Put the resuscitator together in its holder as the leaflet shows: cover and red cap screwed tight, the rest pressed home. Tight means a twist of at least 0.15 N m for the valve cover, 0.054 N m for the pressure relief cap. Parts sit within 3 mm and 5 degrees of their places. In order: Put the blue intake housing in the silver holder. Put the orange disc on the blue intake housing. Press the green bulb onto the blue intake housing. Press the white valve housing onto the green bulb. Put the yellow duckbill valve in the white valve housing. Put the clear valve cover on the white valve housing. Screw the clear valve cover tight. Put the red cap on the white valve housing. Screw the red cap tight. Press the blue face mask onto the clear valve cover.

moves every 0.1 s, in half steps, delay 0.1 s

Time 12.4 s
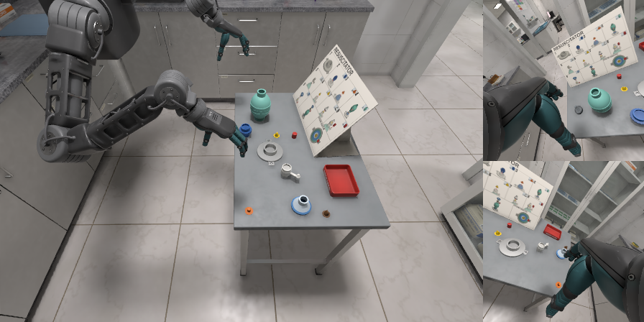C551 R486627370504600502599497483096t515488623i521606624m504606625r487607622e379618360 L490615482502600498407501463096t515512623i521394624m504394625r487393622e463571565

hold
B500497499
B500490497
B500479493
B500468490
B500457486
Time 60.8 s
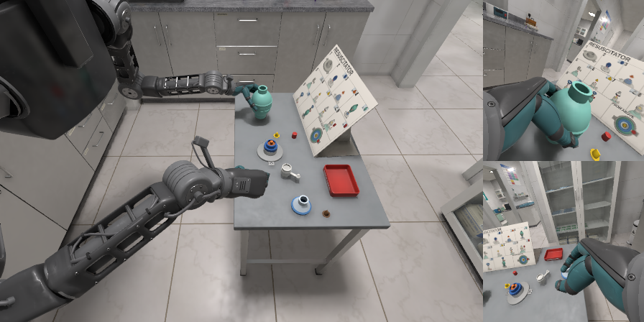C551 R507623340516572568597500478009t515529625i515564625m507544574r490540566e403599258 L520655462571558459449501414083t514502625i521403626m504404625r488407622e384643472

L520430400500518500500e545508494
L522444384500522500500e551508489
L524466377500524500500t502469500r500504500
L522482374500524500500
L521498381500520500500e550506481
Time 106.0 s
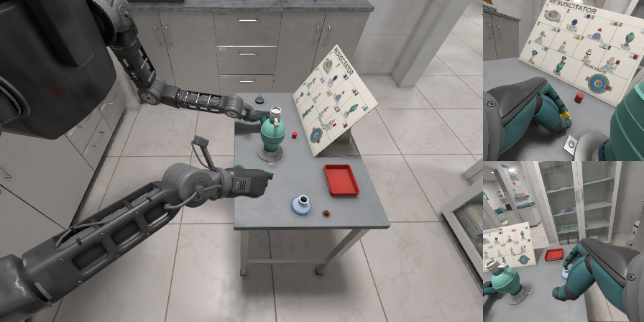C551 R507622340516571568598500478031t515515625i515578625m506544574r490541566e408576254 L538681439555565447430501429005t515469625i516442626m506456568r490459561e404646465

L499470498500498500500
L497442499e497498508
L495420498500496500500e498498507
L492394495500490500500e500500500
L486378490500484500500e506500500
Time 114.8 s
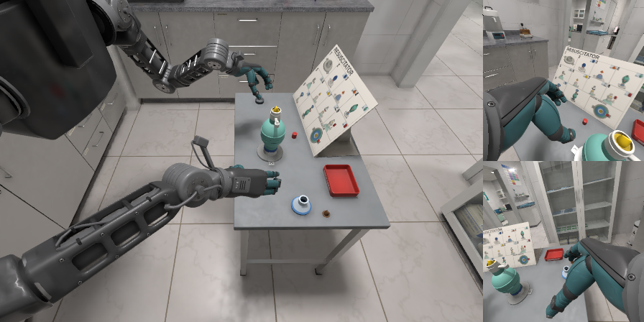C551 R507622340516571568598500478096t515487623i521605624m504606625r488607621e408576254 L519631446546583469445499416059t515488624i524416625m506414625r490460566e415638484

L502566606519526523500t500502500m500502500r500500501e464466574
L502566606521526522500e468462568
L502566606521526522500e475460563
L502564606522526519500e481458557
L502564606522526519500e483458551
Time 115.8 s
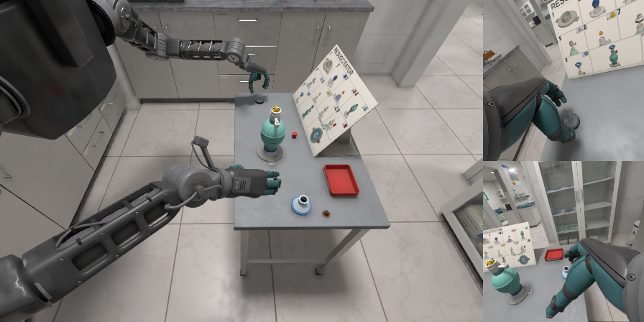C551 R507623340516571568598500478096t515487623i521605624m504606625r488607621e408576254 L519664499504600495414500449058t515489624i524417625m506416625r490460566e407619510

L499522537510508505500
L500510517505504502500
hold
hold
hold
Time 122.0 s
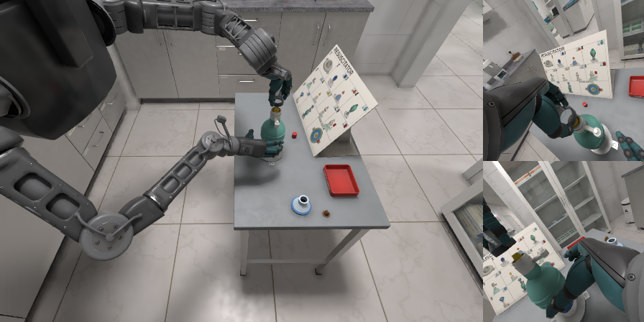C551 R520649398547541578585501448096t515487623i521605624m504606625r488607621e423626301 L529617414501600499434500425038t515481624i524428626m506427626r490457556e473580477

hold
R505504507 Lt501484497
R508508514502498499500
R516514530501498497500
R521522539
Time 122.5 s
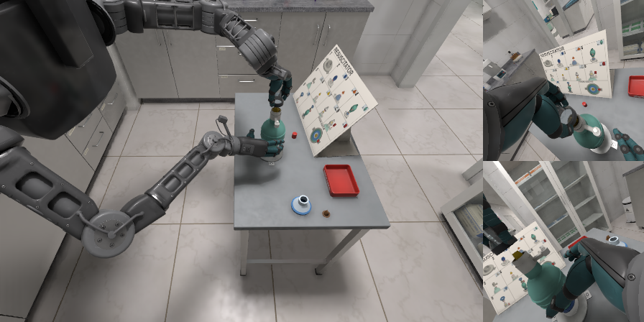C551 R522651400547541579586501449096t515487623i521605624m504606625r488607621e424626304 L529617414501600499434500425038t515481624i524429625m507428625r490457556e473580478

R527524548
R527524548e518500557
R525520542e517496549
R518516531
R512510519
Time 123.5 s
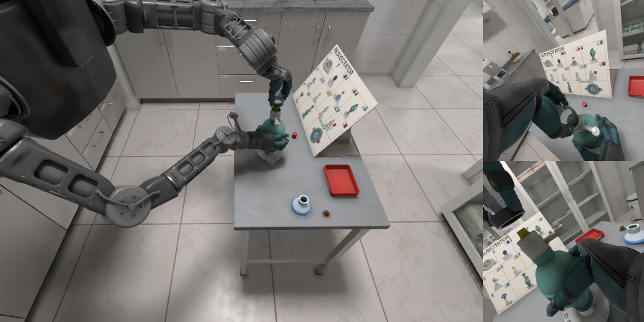C551 R529657412547541579586500449094t514490624i521599626m504600625r488600621e428627320 L529617414501600499434500425038t515481624i524429625m507428625r490457556e473580478

Rm500495500r500495500
Rm500495500r500495500
Rm500495500r500495500
Rt500505501m499500500r500499500 Lt502484497i498507499m499507498
Rt500515503i500494502m500498500 L500502500
Rt500524504i499489503m500495500 L500506500
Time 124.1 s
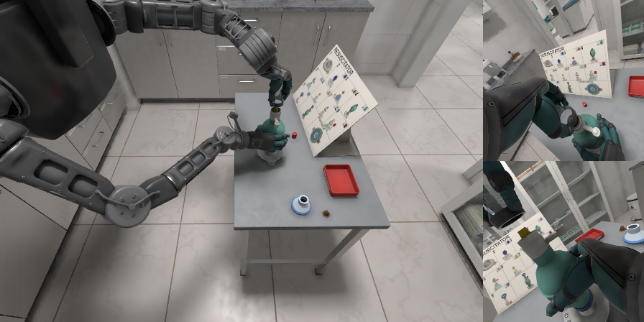C551 R529657412547541579586500449093t515491624i521604625m504595625r488594621e428627320 L529617414501600499434500425038t515481624i524428625m506427625r490457556e473580478

Rt500528503i499486503m500490500 L502512499e500498500
Rt499525502m500489499r500494501 L502520499e501492502
Rm501488499r500493501 L502526499e501492502
Ri500490502 L500530500
L500528500
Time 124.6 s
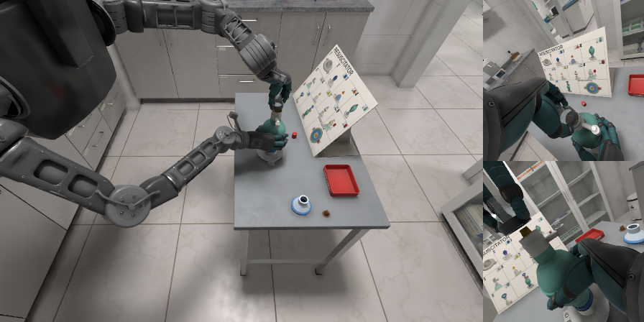C551 R529657412547541579586500449085t516496625i520598627m504595625r487594622e428627320 L529622414501600499434500425038t515481624i523428626m506428625r490457556e473579478

L500522500
L500516500
Rt497525502i500491502m500489500
Lt501482496i499509498m500508498
Lt501480496i499510498m500509498
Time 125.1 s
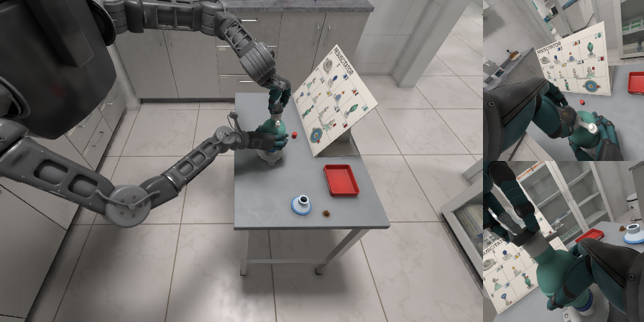C551 R529657412547541578586500449086t516495625i521599626m504595625r487593622e428627320 L529625414502600499434500425038t515481624i523428625m506427625r490457556e473581478

Lt501477495i499511498m500510497
L498506501501504502500
L498506501501524502500
L499504498502550499500m500511497
L500502500502580499500e473482564
L498500501500602500500
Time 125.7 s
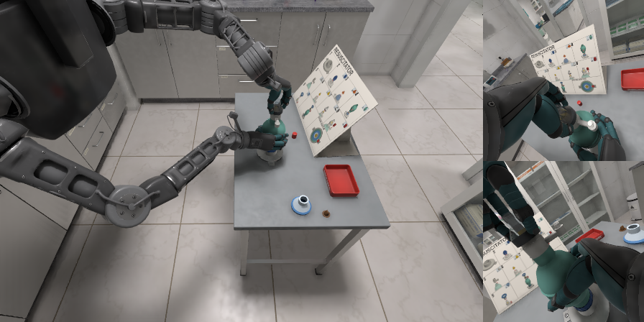C551 R529657412547540579586500449086t515495625i521598627m504594625r487593622e428627320 L529626414501600500418501442038t515480624i524428626m506427625r490457556e470579485

L498500501500612500500
L497502499500614500500
L497502499500608500500e455486562
L498502501498602501500e466478545
L498500501498596501500
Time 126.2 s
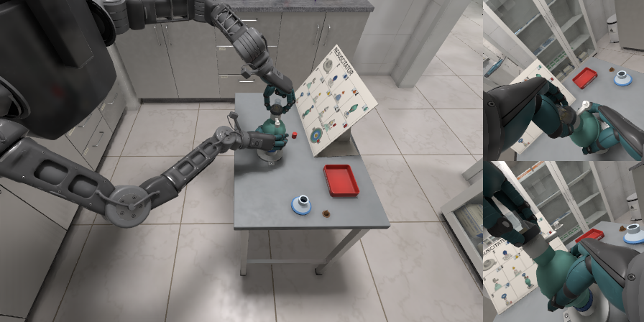C551 R529657412547540579586500449086t515495625i521598627m504594625r487593622e428627320 L529626413501600501405501533038t515480624i524428626m506427625r490457556e460575502

L500500500497590499500
L499502498497586499500
L500502500500584500500
L500502500500584500500
L500502500500588500500
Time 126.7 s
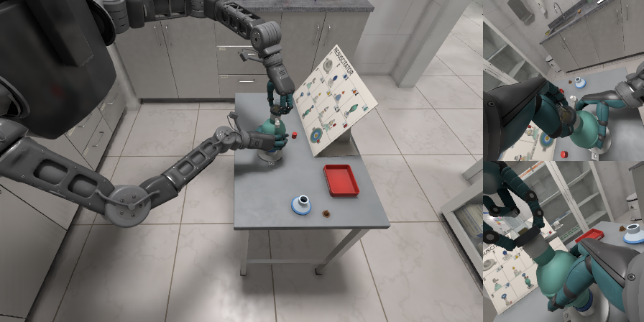C551 R529657412547540579586500449086t515495625i521598627m504594625r487593622e428627320 L529626414501600500455500589038t515480624i524428626m506427625r490457556e460576502

R498502501 L497502499500600500500
L497502499500610500500
L497502499501614502500
L497502499503608501500
L497502499502590499500e543490415
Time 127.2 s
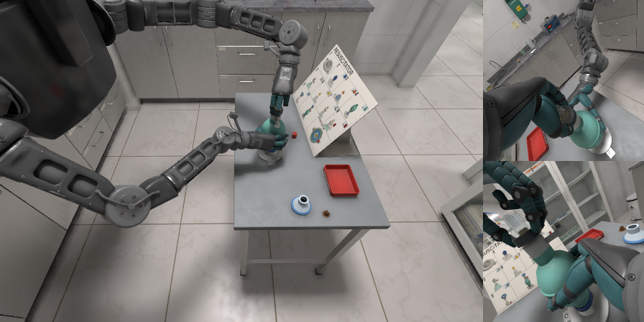C551 R529657412547540578586500449086t515495625i521598627m504594625r487593622e428627320 L529626414501600499542500591038t515481624i524428626m506428625r490457556e471580483

L498502501502564499500t500487497i499507498m500506498
Rt498525502i500491502r500496500 L499500503503532501500t500498500i500501500m500501500
L500502500t500502500i500498500m500498500
Lt500503500i500496500m500496500
Lt500506500i500490500m500492500r500501501
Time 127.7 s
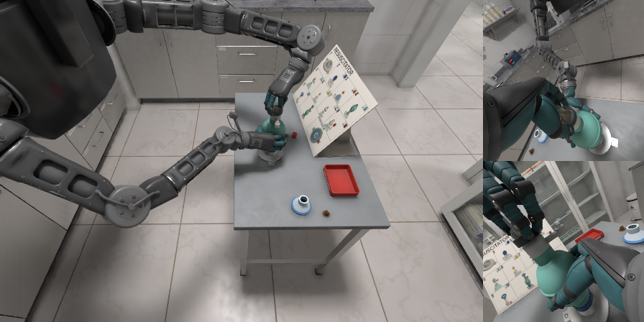C551 R529657412547540578586500449086t515495625i521598627m504594625r487593622e428627320 L529626414501600499573500569042t516483624i524427626m506427625r490457556e475579475

L498500501t499506500i500492500m500493500r500501505
Lt500504500i500495500r500503506
Lt499500500r500502506
L500500500500492500500t500499500r500501505
L500500500500470500500t500498500i500501500
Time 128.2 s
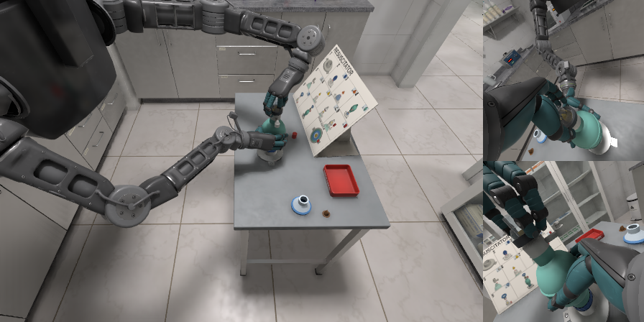C551 R529657412547540579586500449086t515495625i521598627m504594625r487593622e428627320 L528626414501600500573500569055t515489624i524419626m506419625r490460562e475579475

L500500500500442500500t500499500
L501502502500412500500r500500501
L503502501500396500500e450494594
L500500500499390498500
L500498500497394499500
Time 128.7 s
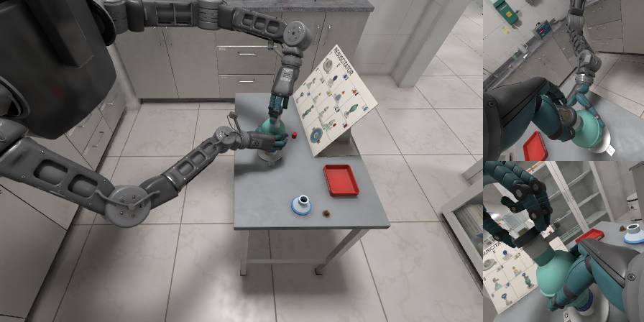C551 R529657412547540579586500449086t515495625i521598627m504594625r487593622e428627319 L529627414501600501515499599053t515487624i524419626m506419625r490460566e465578494

L500500500497402499500
L500500500497412499500
L499498498497416499500
L500498500498416501500
L500500500500416500500
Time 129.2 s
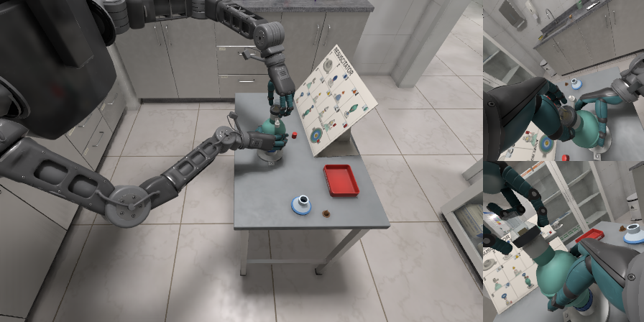C551 R529657412547540579586500449086t515495625i521598627m504594625r487593622e428627319 L529626413501600500438501579053t515487624i524419626m506419625r490460566e458575504

L500500500500410500500
L500500500500406500500
L502500499500398500500
L502500499500392500500
L500500500500388500500
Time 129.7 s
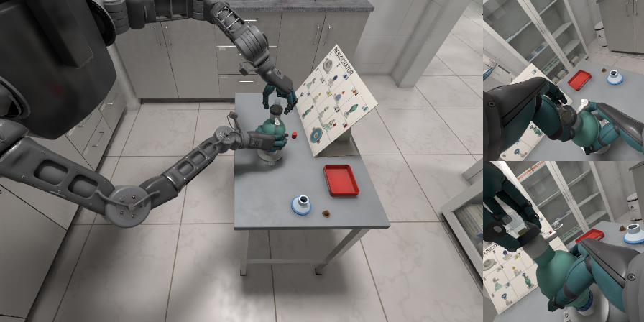C551 R529657412547540579586500449086t515495625i521598627m504594625r487593622e428627319 L529626414501600500400501508053t515487624i524419626m506419625r490460566e464577496

L499502503500386500500e551512414
Rt498524502i500492502 L498502501502396499500
L498500501503416501500
L497500499503444501500
L498500501503472501500
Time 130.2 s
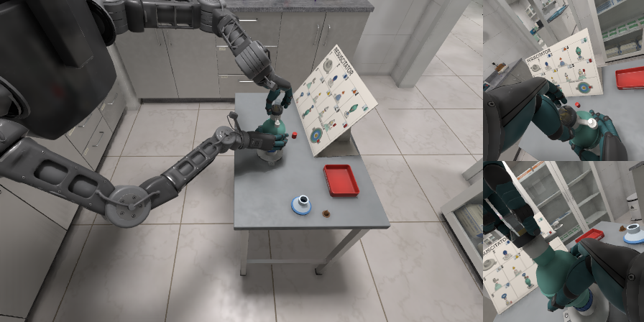C551 R529657412547540579586500449086t515495625i521599626m504594625r487593622e428627320 L529626414502600499429501430053t515487624i524419626m506419625r490460566e473581479

hold
hold
hold
Lt500495500i500505500m500505500
hold
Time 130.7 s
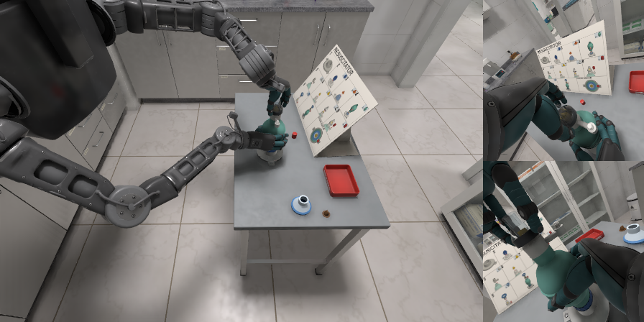C551 R529657412547540579586500449086t515495625i521599626m504594625r487593622e428627319 L529626414502600500434501425052t515487624i524420626m506420625r490460566e473581478

Lt500495500i500505500m500505500
Lt500496500i500506500m500505500
Lt500496500i500506500m500505500
Lt500501500i500506500m500505500
Lt500496499i500503499m500502499
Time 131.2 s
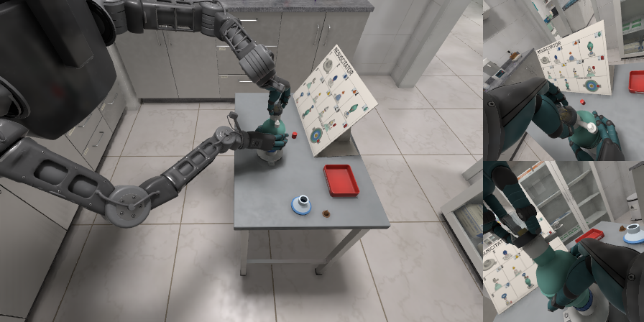C551 R529657412547540579586500449086t515495625i521598627m504594625r487593622e428627319 L529626414502600500434501425041t515483625i524428626m506427626r490460566e473581478

Lt501486497i499506498m500505498r500499498
Lt502477495i499509498m500508497r500500497
Lt502477495i499510498m500509497r500500497
L500500500498514501500i499512497m500510497r500500497
L503500501499538503500m500511497r500500497
L503500503499566503500r500500497e478482555
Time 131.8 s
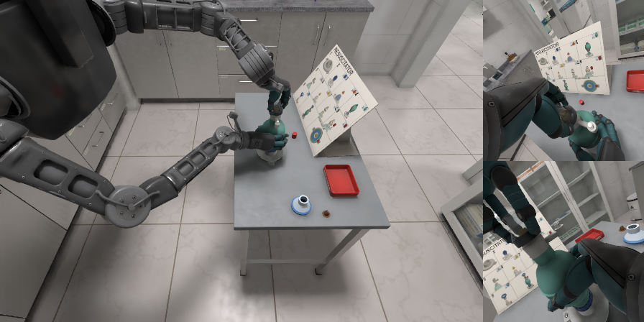C551 R529657412547540579586500449086t515495625i521598627m504594625r487593622e428627320 L529626414501600500426500433038t515481624i524428625m506428625r490460561e472581480

L501500502499592503500t501478495i498511498m500510497r500500497
L500500500498606501500
L497502499497612499500r500499498
Rt498523502m501490501 L499502498497610499500e453488567
L497500499497604499500
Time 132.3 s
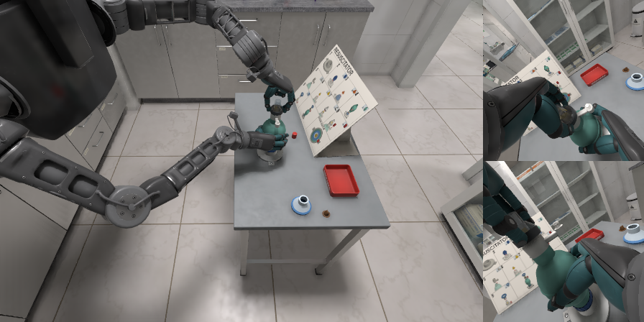C551 R529657412547540579586500449086t515495625i521598627m504594625r487593622e428627319 L529626414500600500400500506038t515481624i524428625m506428625r490459558e464578495

L500500500498596501500r500499498e473480536
L500502500498590501500
L500502500498586501500
L500502500496586501500
L500502500498584501500
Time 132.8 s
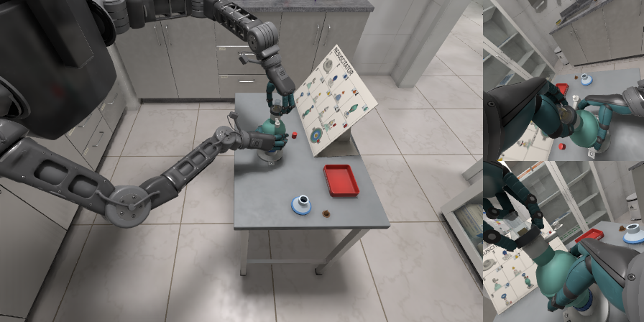C551 R529657412547541578586500449086t515495625i521598627m505594626r487593622e428627319 L529626414500600500436500577038t515481624i524428625m506428625r490458556e459575503

L500502500497584499500
L497502499498590501500e530506461
L497502499500598500500
L499502498500606500500
L497502499500610500500
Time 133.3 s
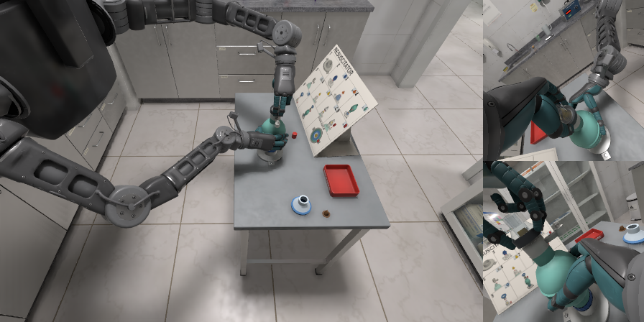C551 R529657412547541578586500449086t515495625i521598627m505594626r487593622e428627319 L529627414500600499519501598038t516481624i524428625m506428625r490458556e467578491

L497502499500602500500e550494406
L498502501500584500500
L498500501500558500500t500489498i500506499m500505499
Lt499500500i500501500m500501500
L498502501503508501500t500502500i500498500m500498500
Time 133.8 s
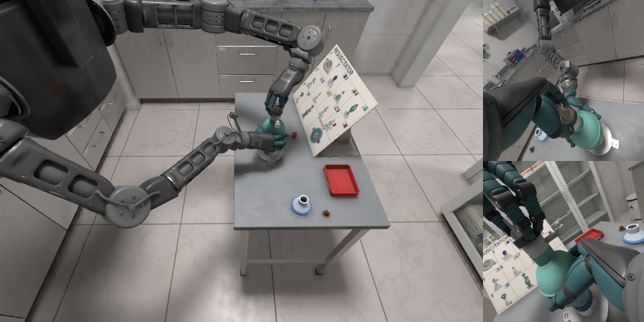C551 R529657412547541578586500449086t515495625i521598627m505594626r487593622e428627319 L529627413500600498573502569039t516482624i524428626m506428625r490458556e475578475

Lt500503500i499495500m500496500
Lt500506500i500491500m500492500r500501503
Lt500506500r500501505
Rt499523502i499493501m499490499 Lt500503500r500501506
L500500500t499500500i500499500r500501506
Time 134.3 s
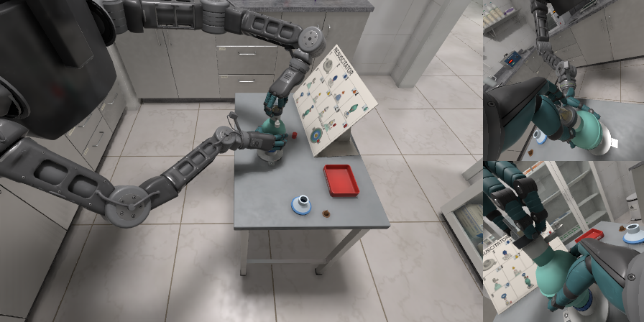C551 R529657412547541578586500449086t515495625i521598627m505594626r487593622e428627319 L529627414499600499573501568055t516489624i524419626m506419625r490459560e475578474

L500500500502488499500r500501505
Rm500491500r501498500 L500500500502464499500t500499500
L499502503500434500500t500499500r500500502
L501500502500408500500e459500589
L501498502500394500500
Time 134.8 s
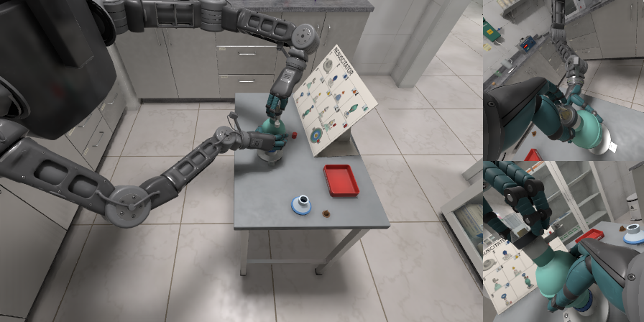C551 R529657412547541578586500449086t515494624i521598627m504593626r488592622e428627319 L529627414500600500540500592054t515487624i524419626m506419625r490460566e470579486

L500498500500390500500
L500500500500396500500
L500500500498404501500
L500498500497412499500e472474539
L498500501500416500500
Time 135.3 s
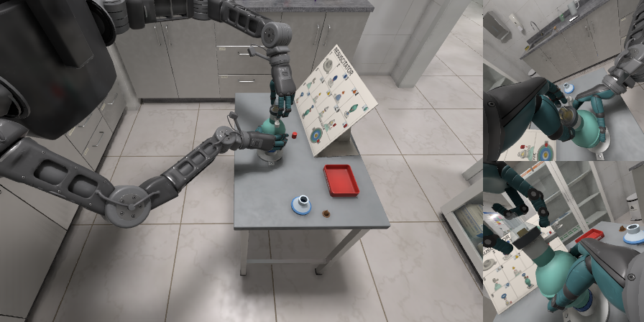C551 R529657412547541579586500449086t515494624i521598627m504593626r488592622e428627319 L529627414499600500454500589053t515487624i524419626m506419625r490460566e460575502

Rt501523503r499498501 L500498500500418500500e490492512
L499500498500418500500
L500502500500414500500
Rr500496500 L500500500500410500500
L501500502500402500500
